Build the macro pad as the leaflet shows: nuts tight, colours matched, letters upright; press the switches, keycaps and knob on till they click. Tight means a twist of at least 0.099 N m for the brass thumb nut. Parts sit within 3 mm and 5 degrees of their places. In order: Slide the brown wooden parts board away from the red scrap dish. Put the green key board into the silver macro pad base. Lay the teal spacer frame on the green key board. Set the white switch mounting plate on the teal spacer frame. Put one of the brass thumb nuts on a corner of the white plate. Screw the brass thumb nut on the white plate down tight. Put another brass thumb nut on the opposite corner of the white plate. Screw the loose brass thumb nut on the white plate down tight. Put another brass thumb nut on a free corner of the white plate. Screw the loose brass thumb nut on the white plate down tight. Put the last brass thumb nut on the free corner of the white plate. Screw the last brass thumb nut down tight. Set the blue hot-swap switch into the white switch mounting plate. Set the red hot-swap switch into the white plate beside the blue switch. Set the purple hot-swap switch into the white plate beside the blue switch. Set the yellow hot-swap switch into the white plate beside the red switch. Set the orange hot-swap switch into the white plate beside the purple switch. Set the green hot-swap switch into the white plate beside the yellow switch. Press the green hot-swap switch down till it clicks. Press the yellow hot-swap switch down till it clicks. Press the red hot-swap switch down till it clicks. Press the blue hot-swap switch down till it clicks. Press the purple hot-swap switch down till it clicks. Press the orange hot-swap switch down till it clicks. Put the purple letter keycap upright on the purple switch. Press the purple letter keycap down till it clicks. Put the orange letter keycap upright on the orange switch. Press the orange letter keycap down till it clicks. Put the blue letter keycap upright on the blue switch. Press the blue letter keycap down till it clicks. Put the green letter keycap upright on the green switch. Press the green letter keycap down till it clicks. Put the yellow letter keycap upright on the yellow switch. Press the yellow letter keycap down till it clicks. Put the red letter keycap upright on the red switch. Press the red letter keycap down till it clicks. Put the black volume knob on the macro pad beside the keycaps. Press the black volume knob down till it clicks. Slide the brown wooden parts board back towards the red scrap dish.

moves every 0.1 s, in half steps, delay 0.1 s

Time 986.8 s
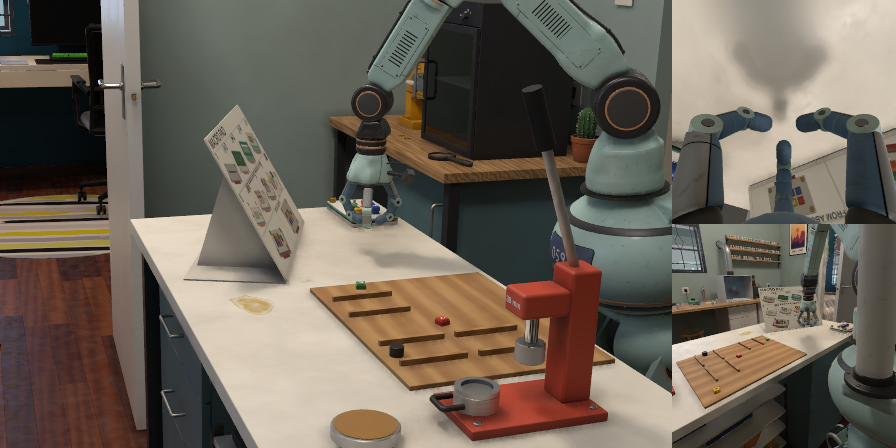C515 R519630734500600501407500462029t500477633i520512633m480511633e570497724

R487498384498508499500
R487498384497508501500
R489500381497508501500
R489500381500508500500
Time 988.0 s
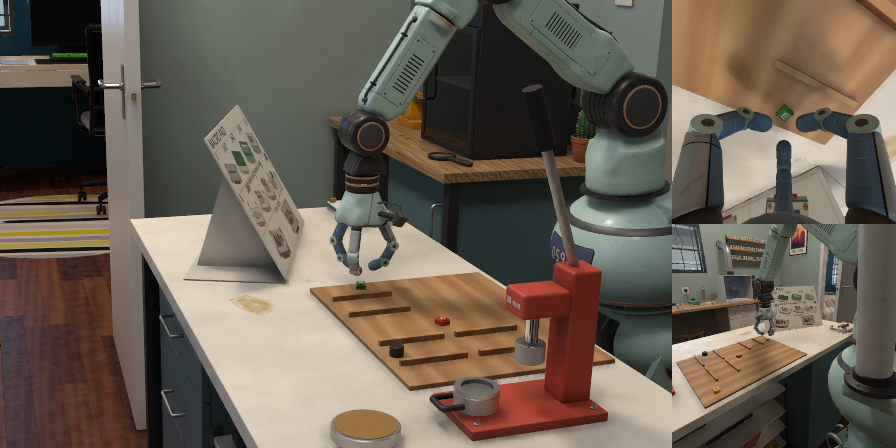C515 R514636677500600501403501474029t500477633i520512633m480511633e566505694

hold
hold
hold
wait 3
R501512498
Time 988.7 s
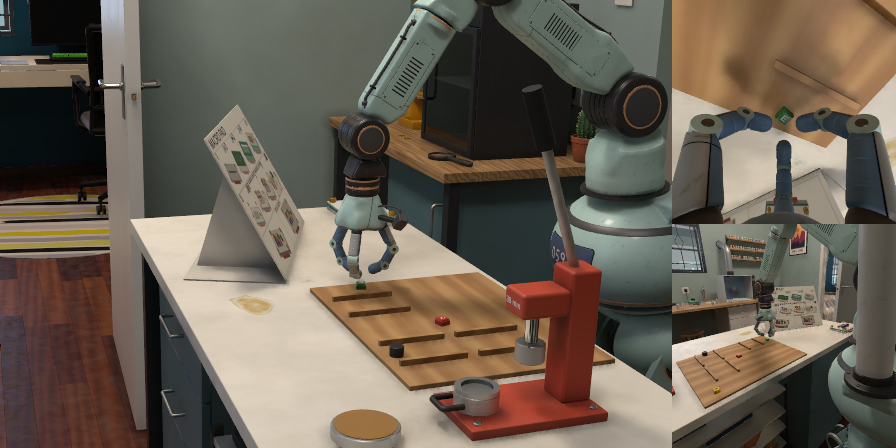C515 R514637677500600500403500474029t500477633i520512633m480511633e565506694

R502524497
R502526497
R499522497
R498516499
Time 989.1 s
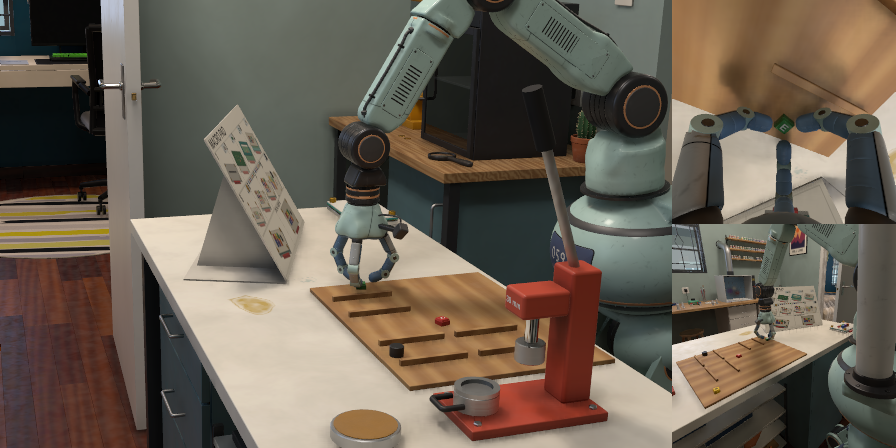C515 R514641677500600500403500474029t500477633i520512633m480511633e564508693

R500510500
R500504500
hold
hold
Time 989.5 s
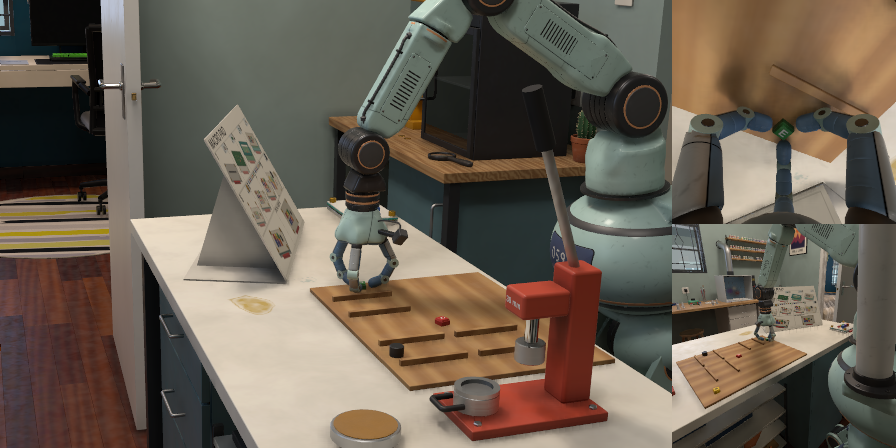C515 R514643677500600500403500474029t500477633i520512633m480511633e563510692

Rt500505500i496497500m504498500
hold
Ri496497500m504498500
Rt500504500i496498500m504498500
Ri496498500m504497500
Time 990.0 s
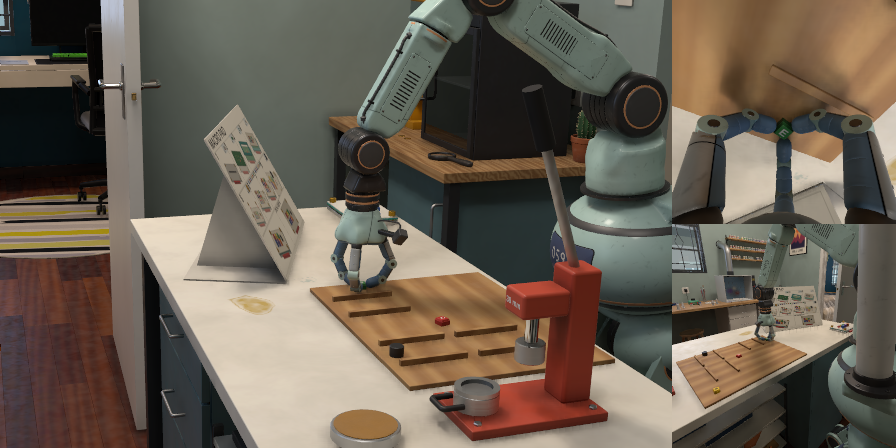C515 R514643677500600500403500474020t500482633i516509633m484509633e563510692

Rt500499500i499500500m501500500
Rt500500498i497498497m503498497
Rt500501498i496498497m504498497
Rt500503498m505498497
Rm504498498
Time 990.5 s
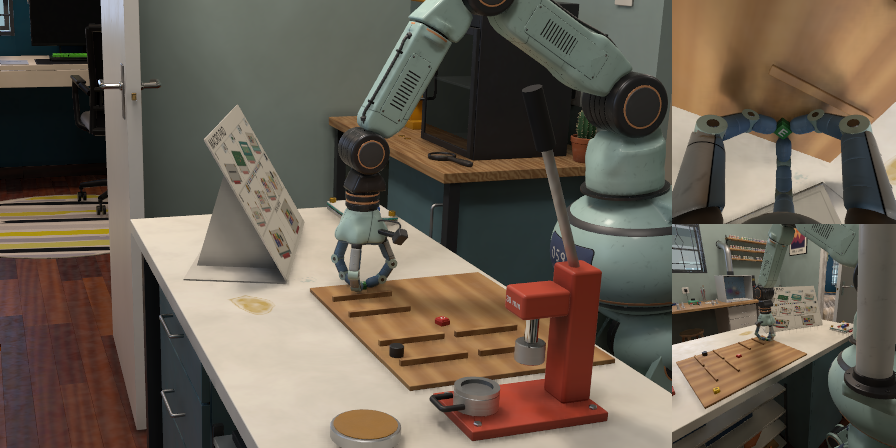C515 R514643677500600500403500474018t500482632i515508632m485508632e563510692

Rt500503499
hold
Ri496498498
R500498500
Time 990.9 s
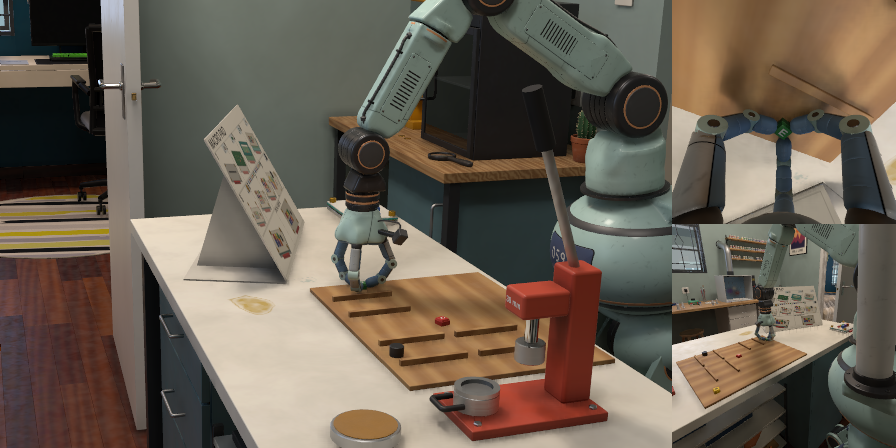C515 R514643677500600500403500474018t500483632i515508632m485508632e563510692

R500492500
R501478503
R501460506
R500452526500506500500
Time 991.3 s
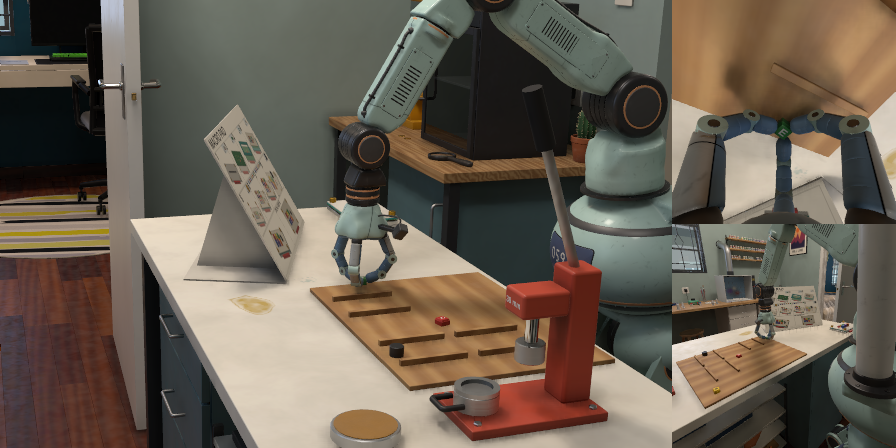C515 R514640677500600500403500474018t500483632i515508632m485508632e564508693

R501454558500512500500
R502466589500520500500
R501482610500526500500
R500494619500528500500
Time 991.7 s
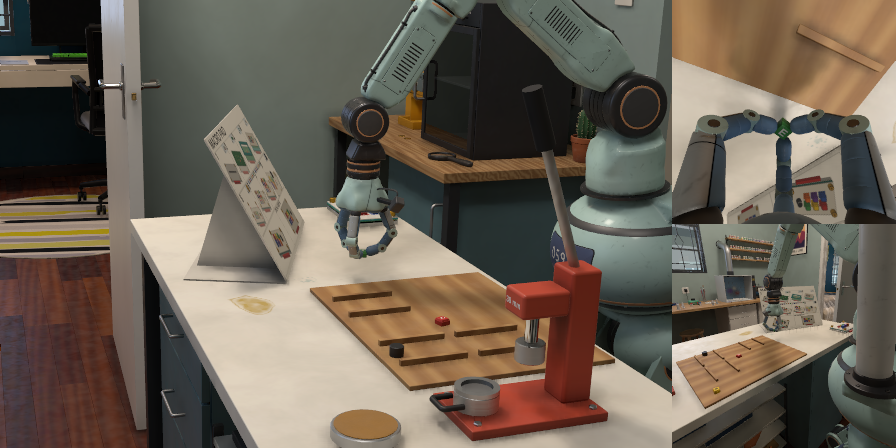C515 R514631691499600500401499485018t500483632i515508632m485508632e568501700

R500498621500532500500
R502500623501534498500
R502500623501536498500
R500498621501538498500
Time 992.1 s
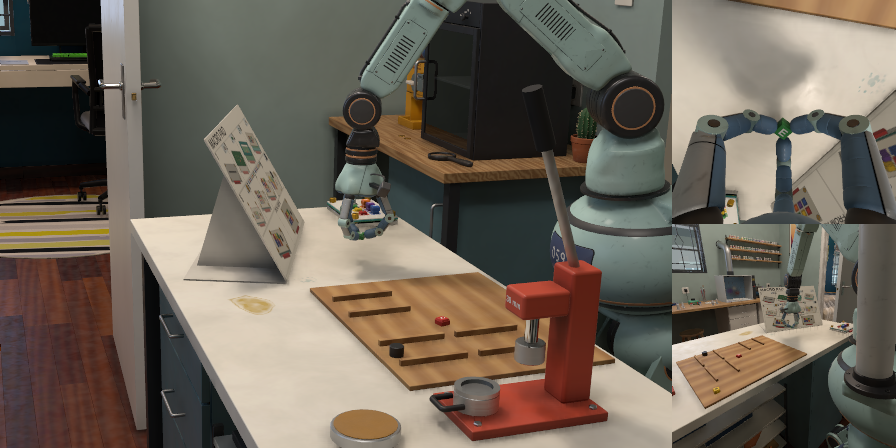C515 R514631718500600499400500509018t500483632i515508632m485508632e568499713

R500498621502540501500
R502498623502540501500
R502498623503540499500
R500498619503540499500
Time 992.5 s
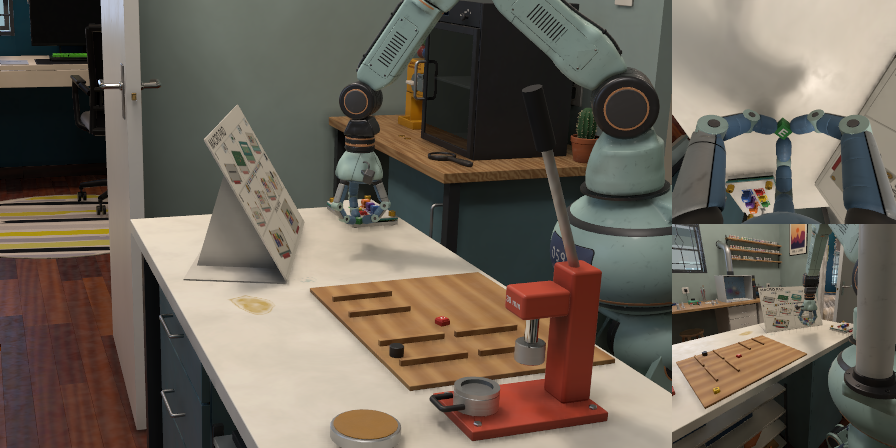C515 R514630745500600499408500538018t500483632i515508632m485508632e567500727

R500498621502540501500
R500498621502538501500
R500500621501536498500
R500498621501534498500
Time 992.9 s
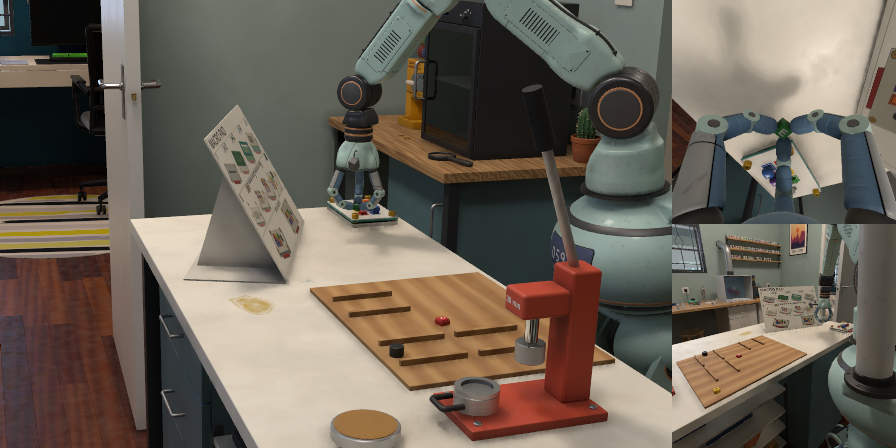C515 R515630771500600500423500563018t500483632i515508632m485508632e568504740

R502498623502534501500
R501500617502530501500
R501500605502524501500
R500506588502518501500
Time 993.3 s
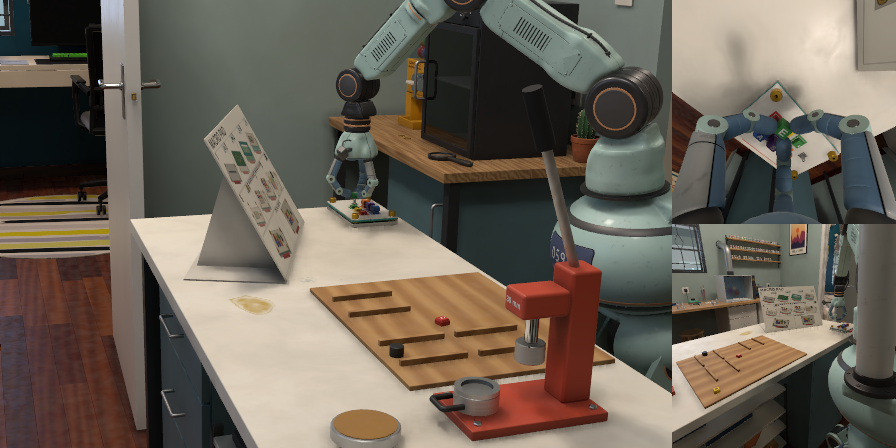C515 R515629797500600499440501580018t500483632i515508632m485508632e568511754

R499514571503512499500
R499520549503508499500
R501526524500506500500
R500522507
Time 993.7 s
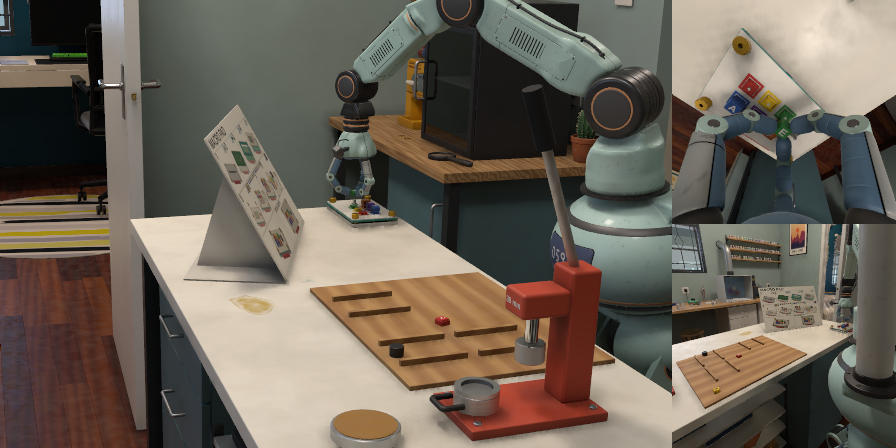C515 R515633811500600500447500585018t500483632i515508632m485508632e568519763

hold
R498502499502500501500
R500500500
hold
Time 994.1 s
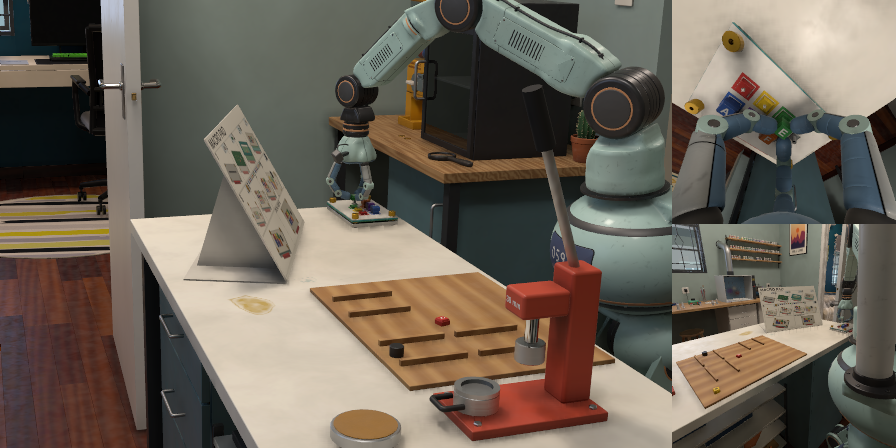C515 R515635812500600500448500585018t500483632i515508632m485508632e567521764

hold
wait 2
R500504500500504500500
R500508500500508500500
R500510500
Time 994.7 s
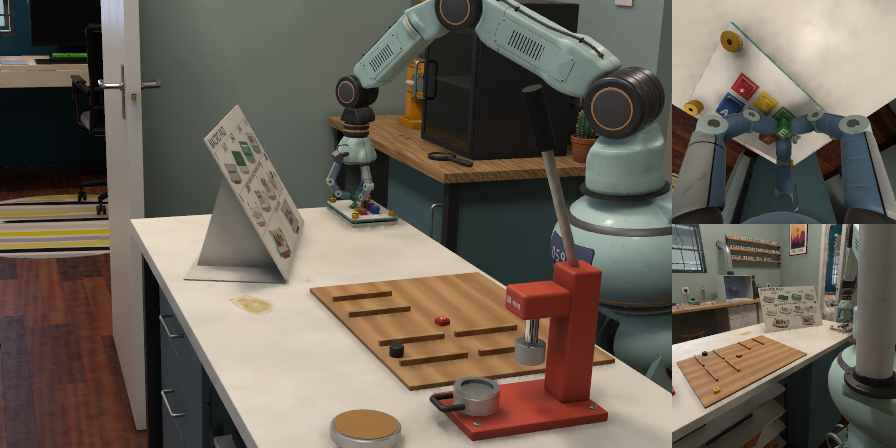C515 R515635812500600500450500586018t500483632i515508632m485508632e567521764

R500510500
R500508500
R500506500
R500504500
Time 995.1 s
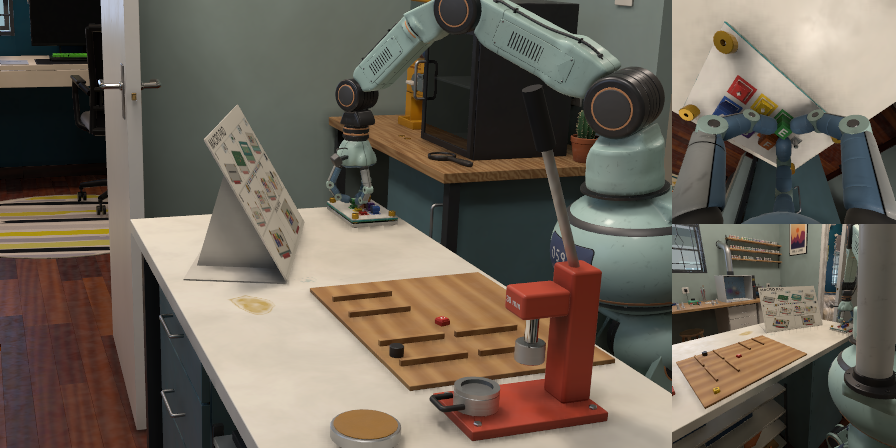C515 R515637812500600500451500587018t500483632i515508632m485508632e567522765

R500504500t500501500i497498498m503498499
Ri499499500m501499500
Rt500499500i501501500m499501500
Rt500497500i503502500m497502500
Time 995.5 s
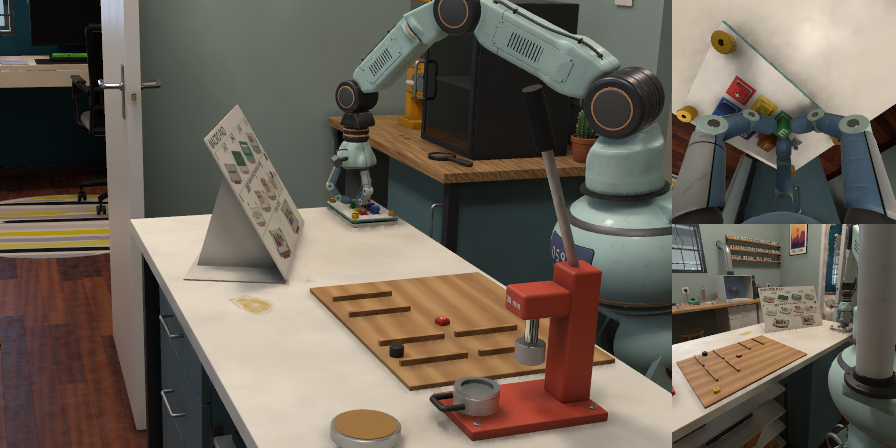C515 R515638812500600500451500587018t500482633i515508633m485508633e567523765

hold
hold
Rm499500500
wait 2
R500492500
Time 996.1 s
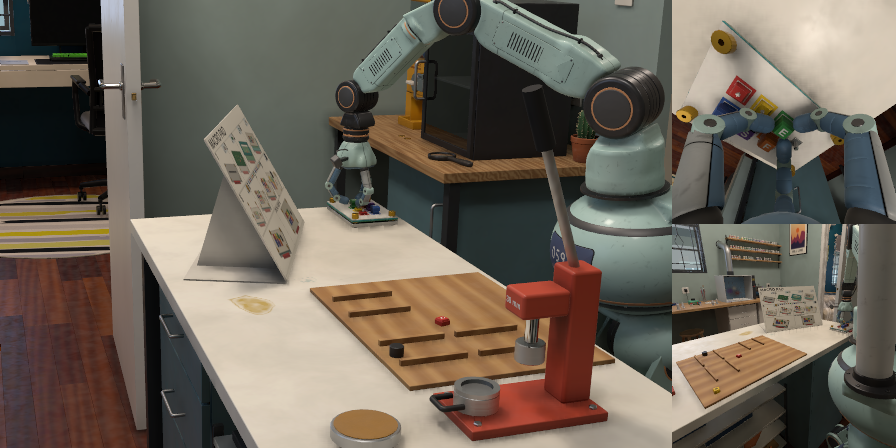C515 R515638812500600500451500587024t500480633i518510633m483510633e567523765

R500484500
R501484498
R499488497
R498492496
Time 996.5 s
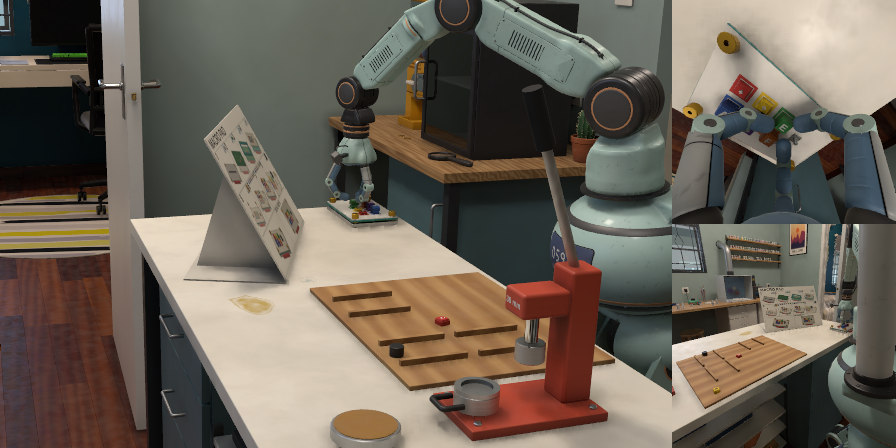C515 R515635811500600500451500587024t500480633i518510633m482510633e567521764

R498496499
Ri500501500
hold
hold
Rt500505500i496497500m504498500
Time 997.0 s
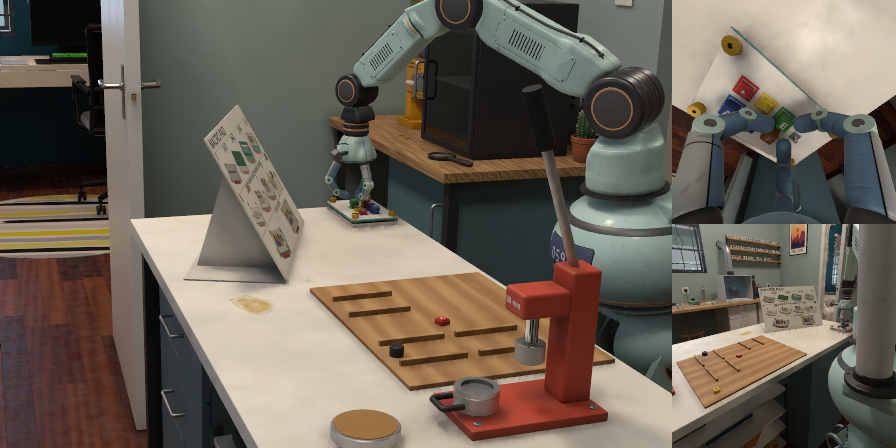C515 R515634811500600500451500587025t500479633i518510633m482510633e568521764

Ri496497500
Rt500505500i496497500m504498500
Rt500504500i495498500m505498500
Rt500504500i495498500m504498500
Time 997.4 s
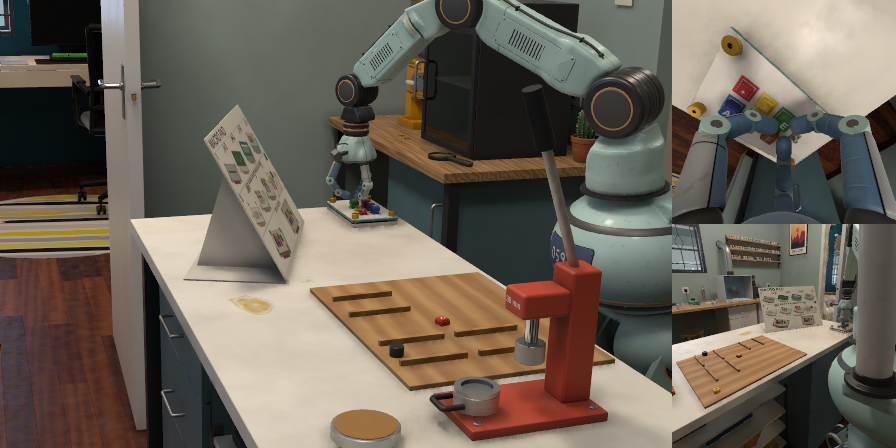C515 R515634811500600500451500587015t500485633i514508633m486508633e568521764

Rt500504500i495498500m504497500
Rt500501499i498498498m502498498
Rt500506496i492495494m509495494
Rt500502499i497498498m503498498
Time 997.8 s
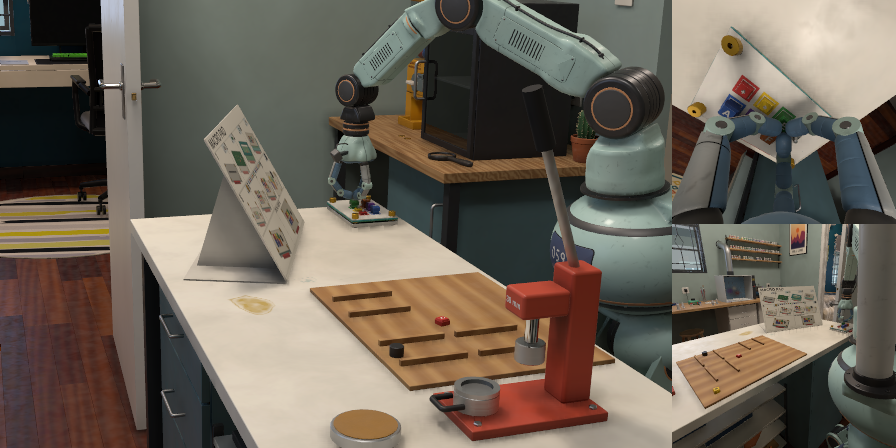C515 R515634811500600500451500587006t500488632i509505632m491505632e568521764

Rt500505497i493496496m507496496
R500504500t500498502i502502502m498502502
R500512500t500499502i502501502m499502502
R500518500
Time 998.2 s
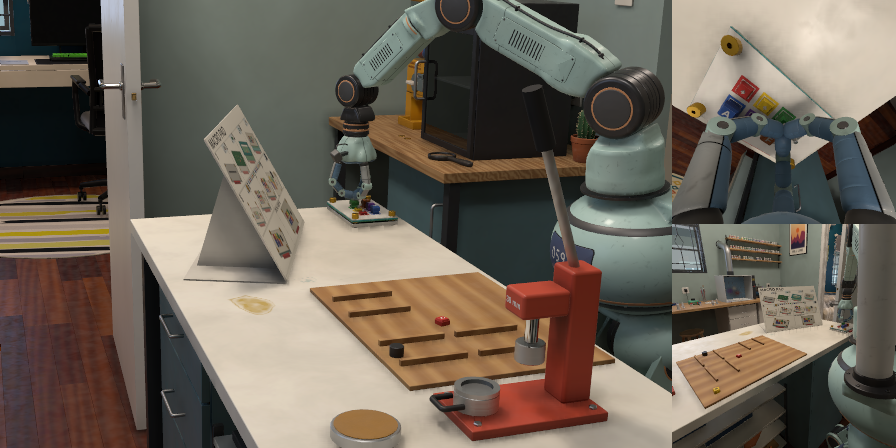C515 R515635811500600500451500587002t500490631i507504631m492504631e567521764

R500518500
R500518500i501501501m499501501
R500518500m499501502
Ri501501502
